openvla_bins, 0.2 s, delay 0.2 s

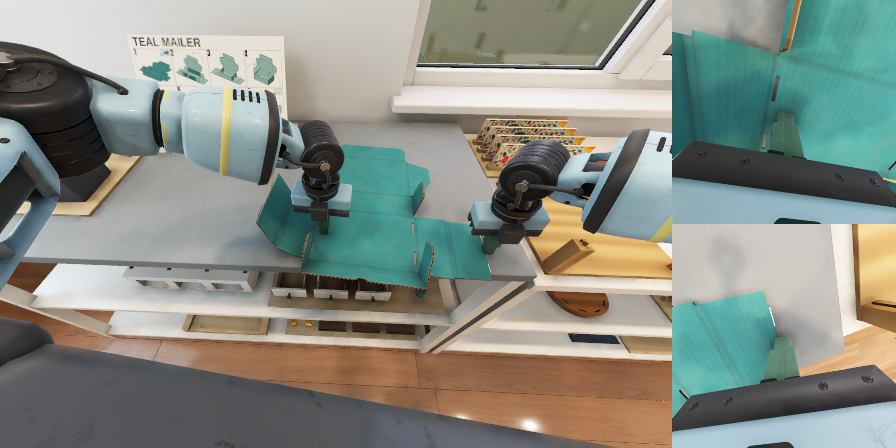R 329 52 521, 15 63 76, 98 1 -21, 0. L -26 10 552, 1 62 78, 99 11 -9, 0. Base. Head 9 52. Camera 453, 0 -62 -78

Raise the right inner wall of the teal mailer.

126 122 121 131 109 144 0 128 128 128 128 128 128 0 128 128 128 128 128
